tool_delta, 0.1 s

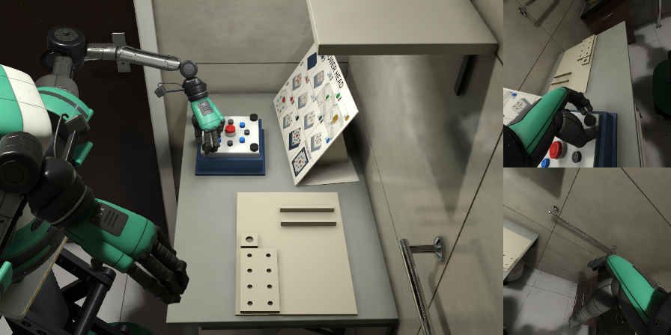R -146 607 435, 0 100 0, 98 0 -19, 96, tips 15 -12 123, 21 106 124, 4 106 125, -13 107 122, -28 104 102. L -126 1059 1210, -2 100 1, -56 -2 83, 31, tips 20 -24 124, 25 -70 125, 6 -70 125, -10 -40 61, -21 -39 55. Base. Camera 1154, 1 69 72, 100 -1 0

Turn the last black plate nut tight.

R500501500t500500500 L500499499501500450501t496500500i499499500m500499500r499500504l500500503 B500500500
